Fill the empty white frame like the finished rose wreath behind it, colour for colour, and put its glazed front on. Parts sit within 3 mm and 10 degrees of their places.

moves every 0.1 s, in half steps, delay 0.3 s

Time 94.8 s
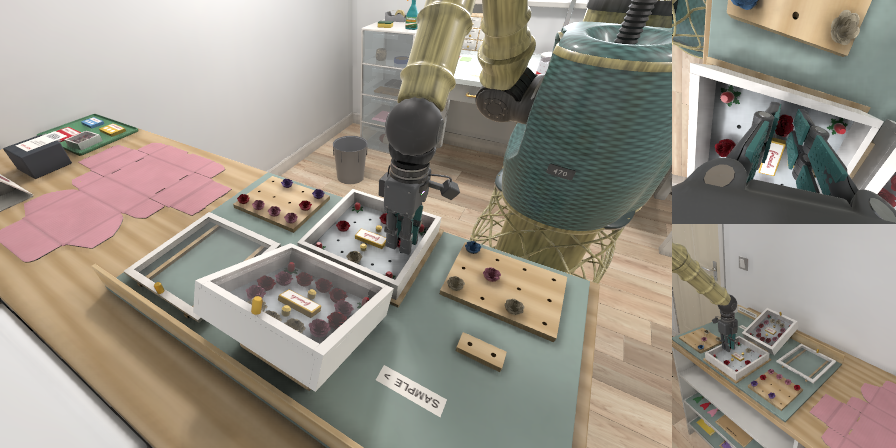C539 R527615380501600500446501416020e567476459

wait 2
R500502498
R501506498
R502508500
R500510500
R500512500
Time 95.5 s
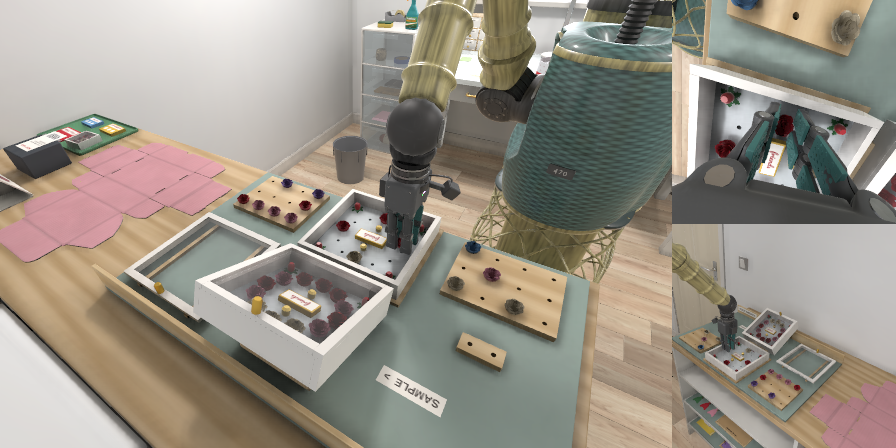C539 R527615380501600500446501416020e567476459

R500512500
R500508500
hold
hold
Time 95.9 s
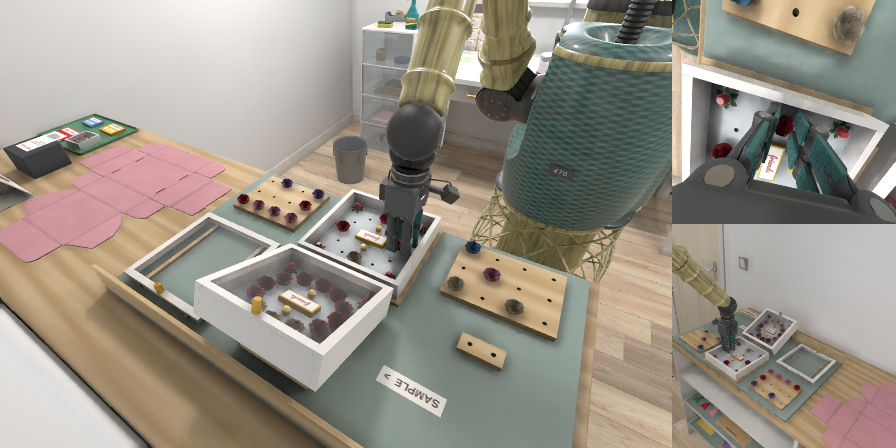C539 R527617380501600500446501416020e567477458

hold
R502500500500500500510
hold
hold
hold
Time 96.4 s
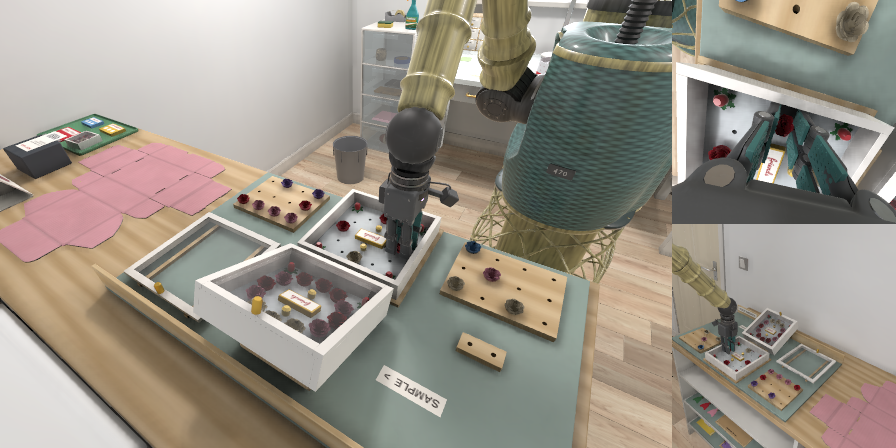C539 R527618380501600500446501416020e567478457

R500488502
R500470502
R505450497
R515430486e525480527
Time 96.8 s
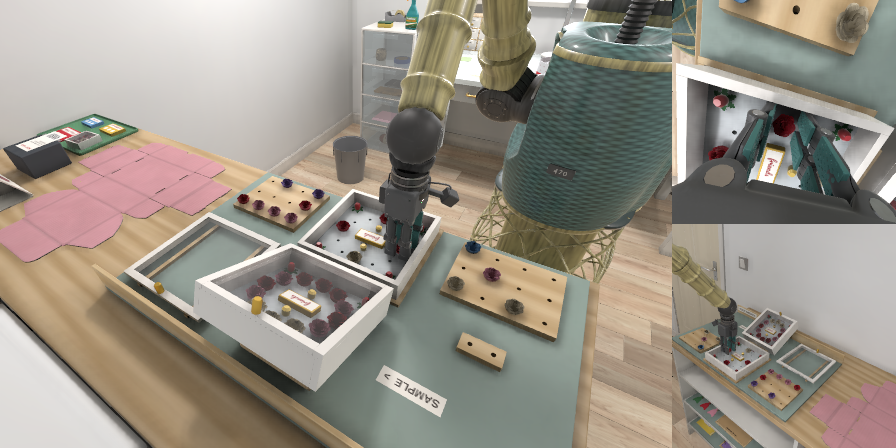C539 R527618380501600501446501416030e567478457

R534434469503500505500e548480503
R556458451507500513500e583488459
R573484437513500518500e604498427
R576496432513500519500e610508418
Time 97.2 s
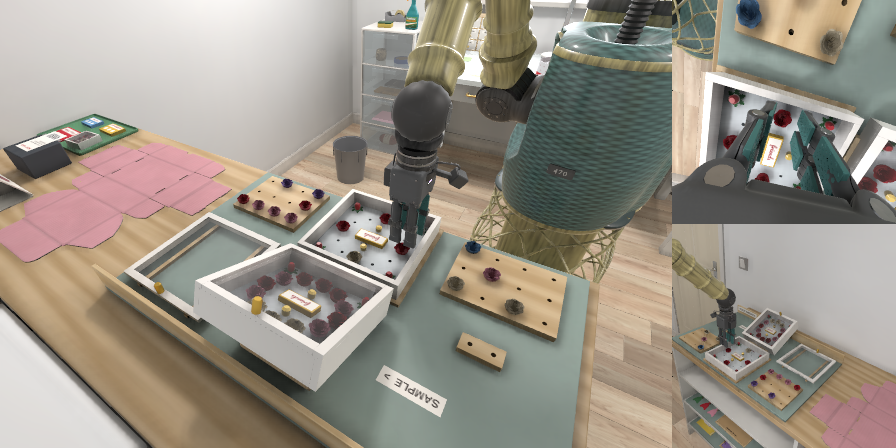C539 R529606378501600500446501416030e571474462

R558500451510500514500e569510444
R528502479e498506490
Re447502521
Re429502530
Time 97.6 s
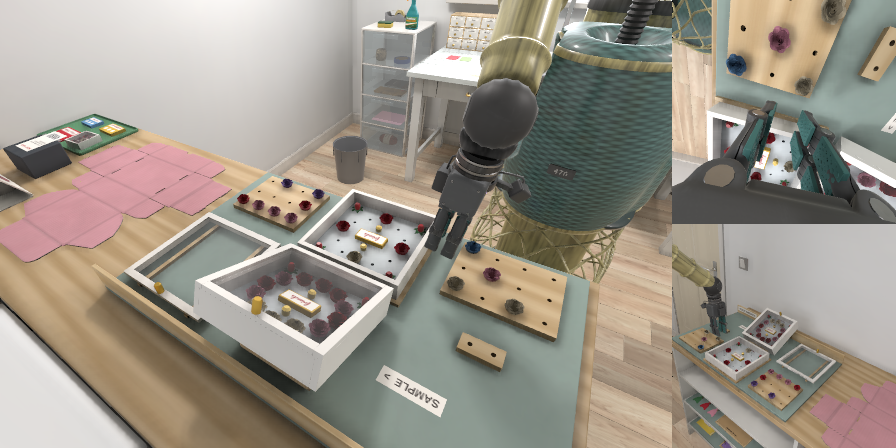C539 R544602365488599509446501416030e591473448

Re427504528
Re429508528
Re430512527
R500500500e430516525
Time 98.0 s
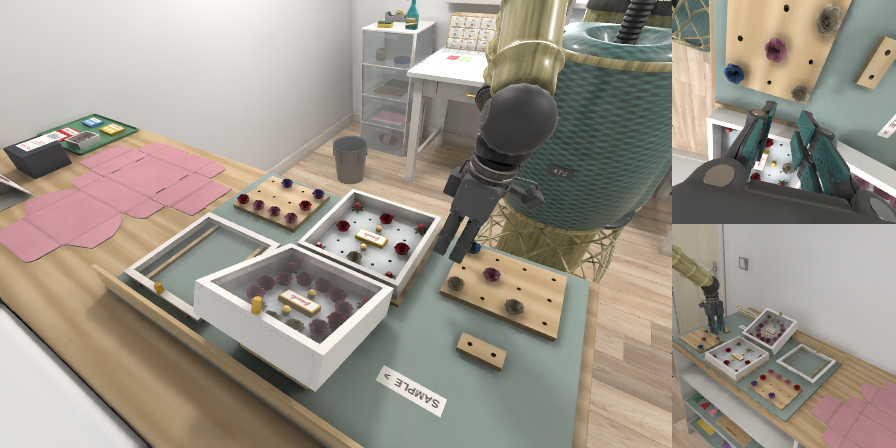C539 R545603364487599510446501416030e585474450

Re430518523
Re430522523
Re429526521
R502500500500500500505e431528519
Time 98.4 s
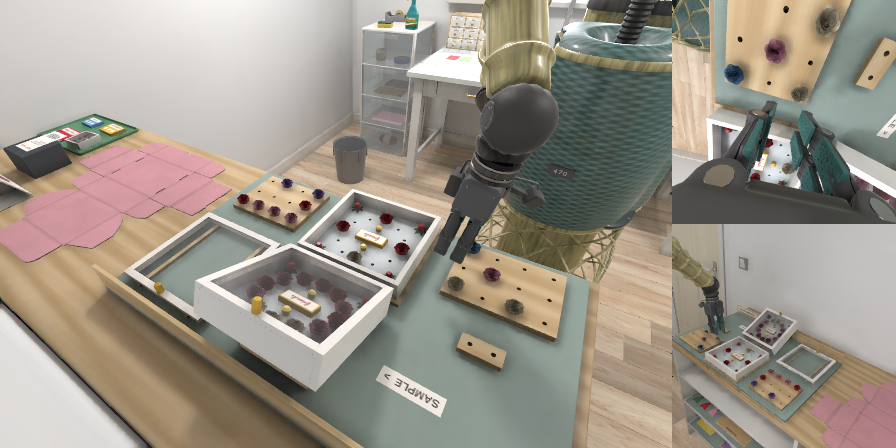C539 R546603363487599510446501416030e570477455

R524500480504500507500e479518482
R555502454510500514500e546506433
R577504434513500518500e586500407
R582504431511500520500e598504402
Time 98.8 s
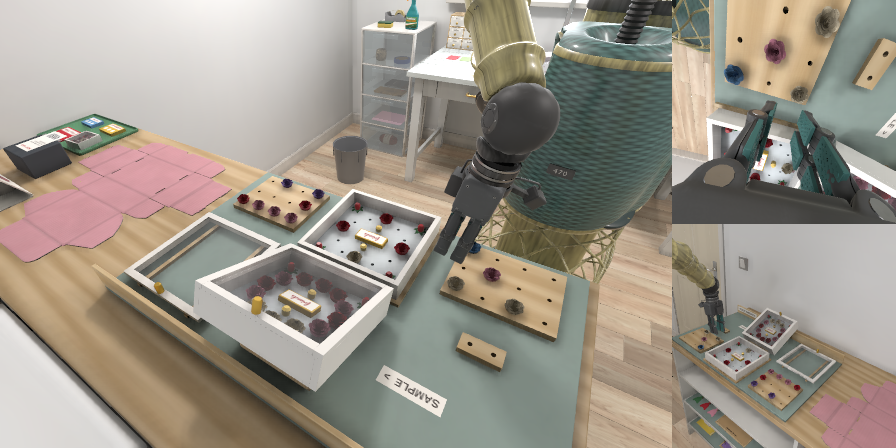C539 R546602363486598510446501416030e555482460

R565514445511500520500e589512410
R550526459511500520500e580520421
R531534474507500513500
R512532491503500505500
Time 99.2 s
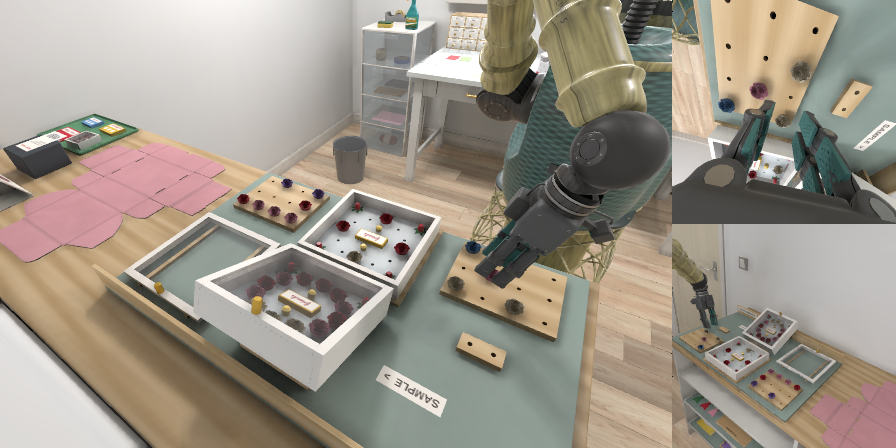C539 R561603349473594519446501416035e569483442

R498520500
R499508502
hold
hold
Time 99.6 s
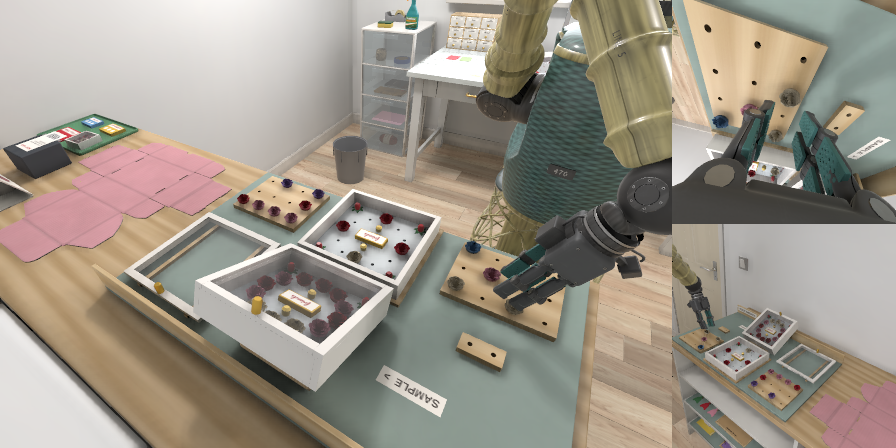C539 R567610345465591524445501416036e581487429

hold
hold
hold
R500518500
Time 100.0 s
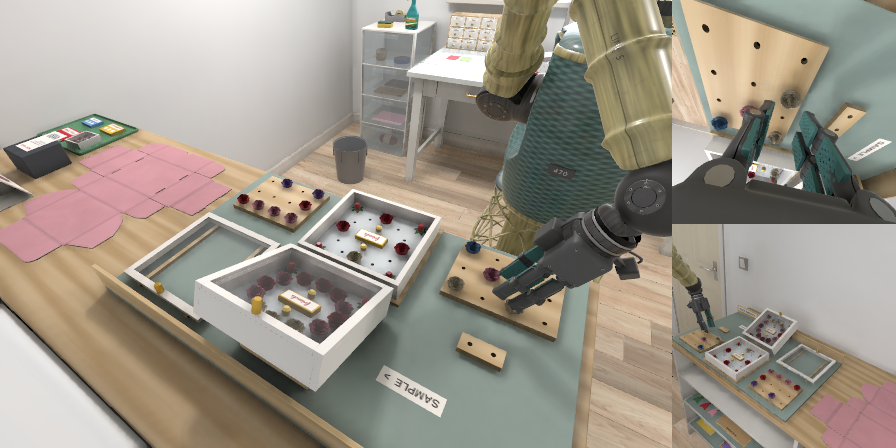C539 R567610345465591523445501416036e581488429

R500536500
R500534498e494514485
R500518500
R500508502
R500504500
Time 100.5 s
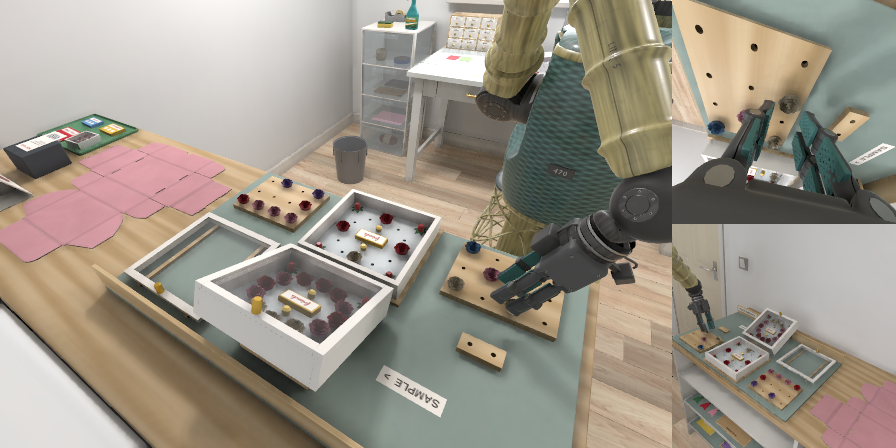C539 R567614345465591523445501416035e581489427

hold
hold
R500500500500500500484
hold
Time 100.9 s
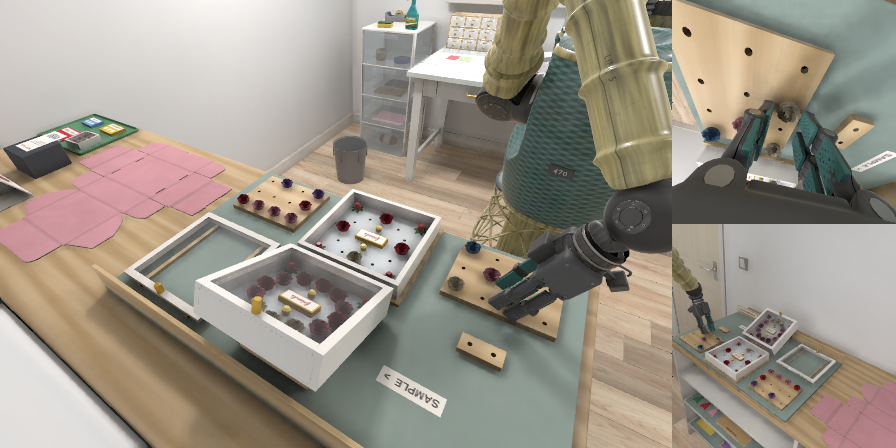C539 R567617345465591523445501416036e580490426

hold
hold
R500496502
R500476502
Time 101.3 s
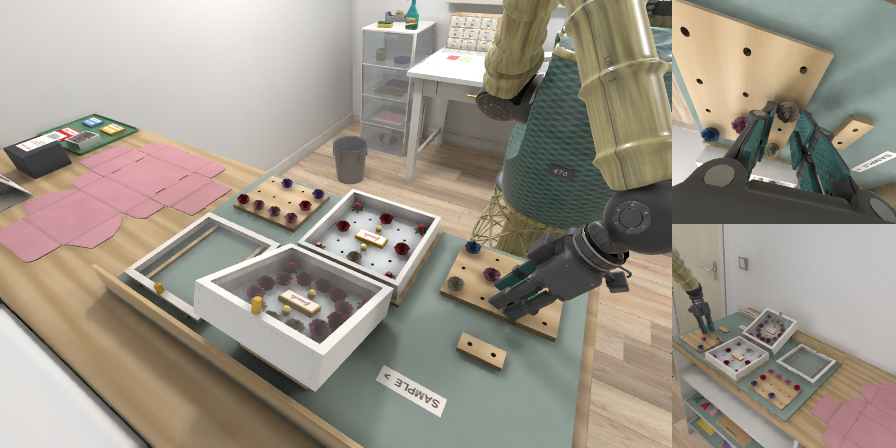C539 R566617345465591523445501416027e580490426

R495452503
R469440516e481476542
R438444532e462476555
R414468544e454482555
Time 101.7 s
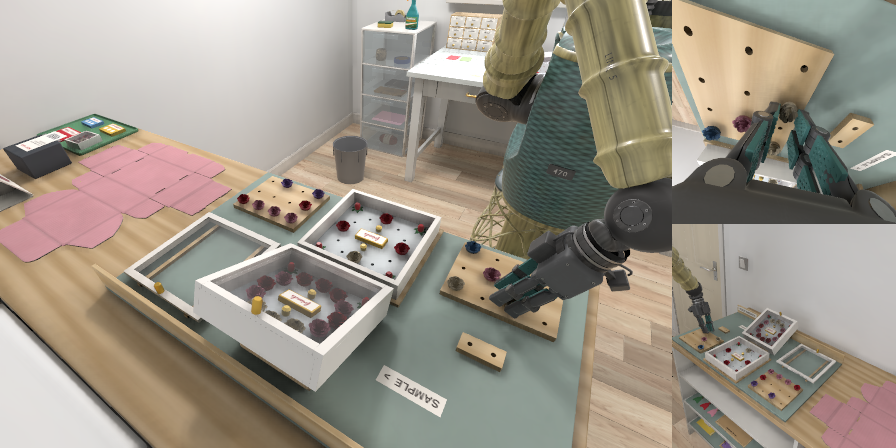C539 R566615345465591523445501416022e581489427

R405488548e450488549
R403496548e449492545
R403498550e451496545
R403500550e451498545
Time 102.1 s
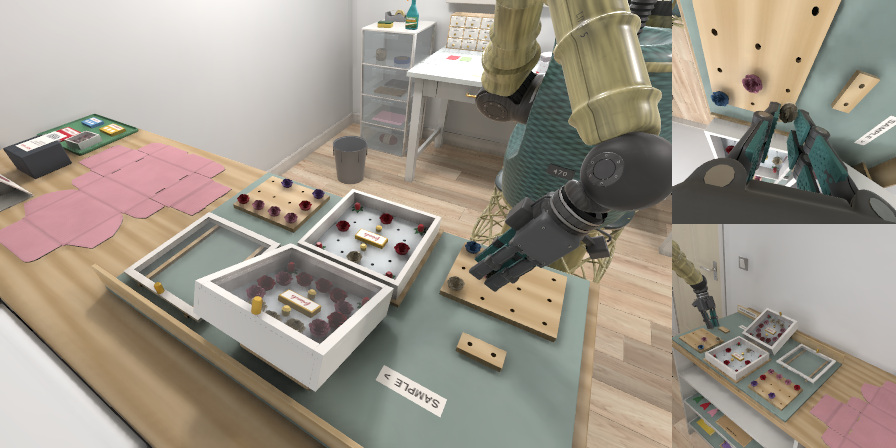C539 R554605351466591523445501416022e574485437

R403500550e453500544
R403500550e455502544
R403500550e455504544
R403500548e455506542
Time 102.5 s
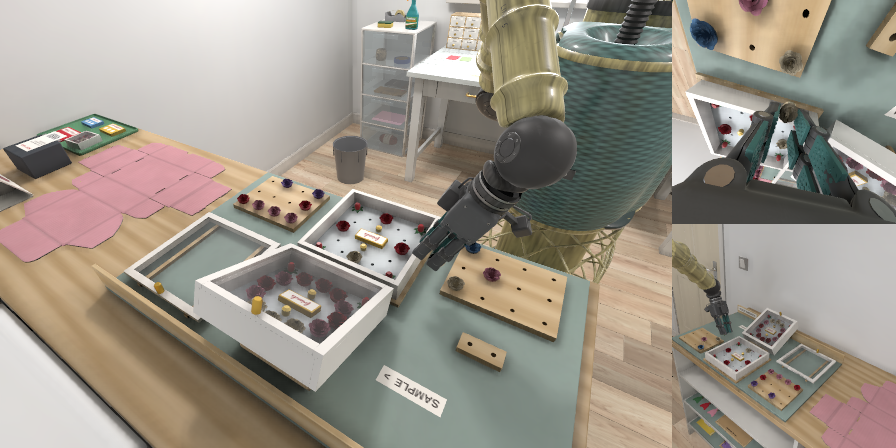C539 R533604362466591523445501416022e563484448

R405504548e456508540
R410518547e457514533
R422530542e460518522
R449536527
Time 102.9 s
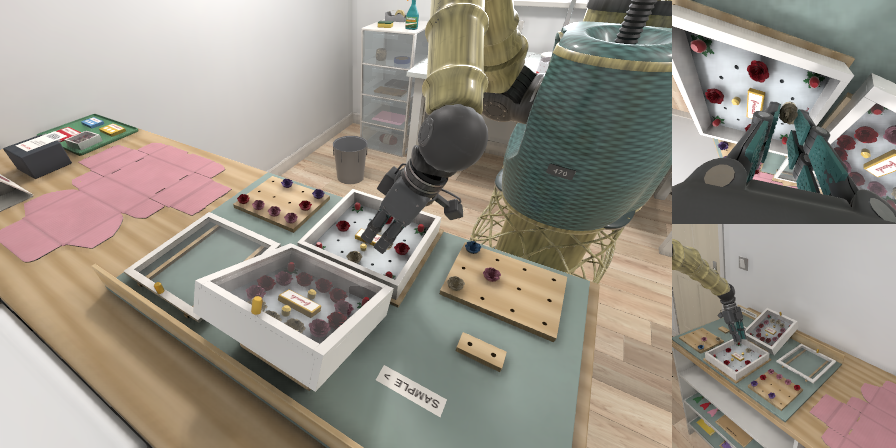C539 R512605374466591523445501416022e552485458

R476534510
R496520501
R502506500
hold
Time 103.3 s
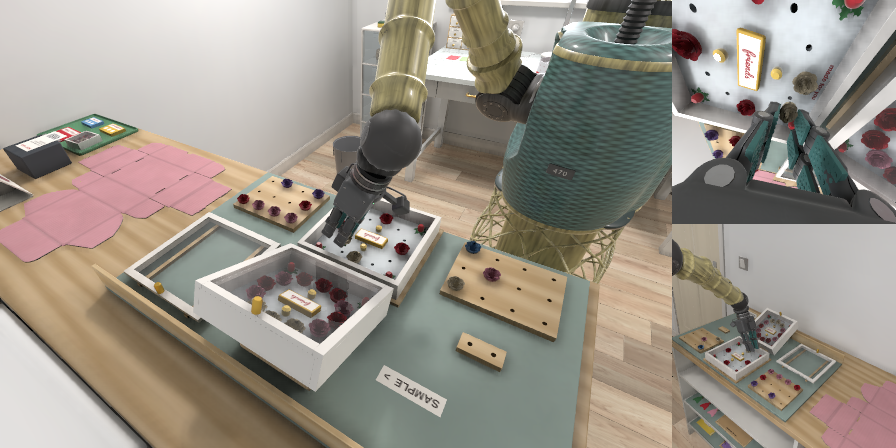C539 R495611382466591523445501416022e544488463

hold
hold
hold
hold
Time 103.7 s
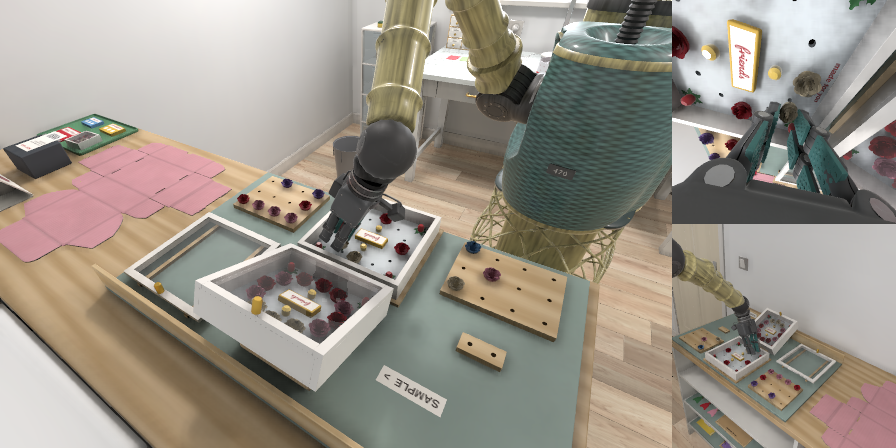C539 R494613383466591523445501416022e543489462

R500502500
R502504500
R502508500
R500510500
R500512500
R500512500
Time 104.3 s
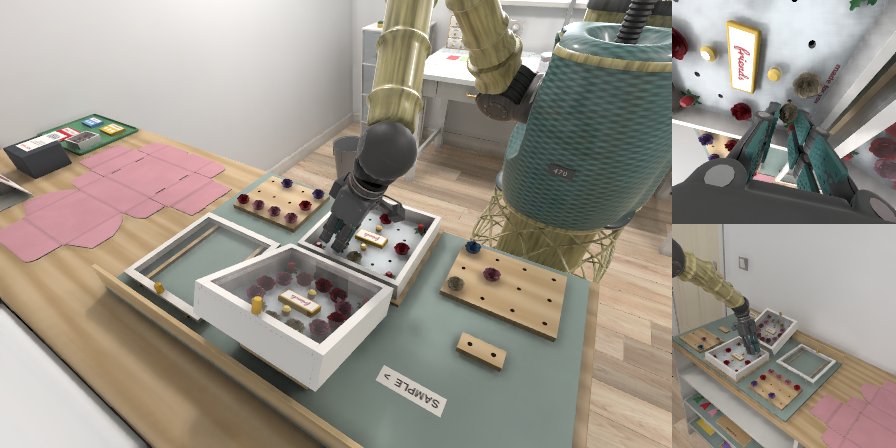C539 R495614383466591523445501416022e543489461

hold
hold
hold
R501500498500500500510
